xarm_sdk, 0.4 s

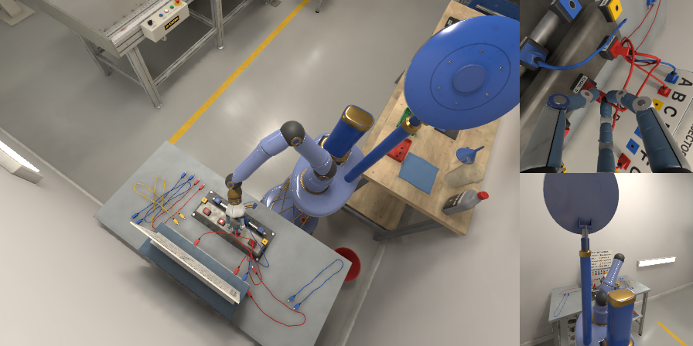R 516 -195 149, 55 45 -71, 75 11 65, 11, tips 0 -20 146, 9 3 146, -9 4 146. Base. Camera 660 -78 1315, -35 -15 -92, -54 84 7
arm.set_servo_cartesian([516.3, -194.9, 148.7, 137.4, -16.2, 112.3])
arm.set_gripper_position(64)
arm.move_thumb(0.0, -20.5, 146.5)
arm.move_index(9.0, 3.5, 145.9)
arm.move_middle(-8.9, 4.5, 146.0)
base.move(0.0, 0.0, 0.0)

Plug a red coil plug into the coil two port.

arm.set_servo_cartesian([515.8, -196.4, 145.1, 137.4, -16.3, 112.3])
arm.set_gripper_position(0)
arm.move_thumb(0.0, -18.1, 145.2)
arm.move_index(-2.7, 0.0, 140.1)
arm.move_middle(1.1, -0.8, 140.6)
base.move(0.1, 0.0, 0.0)
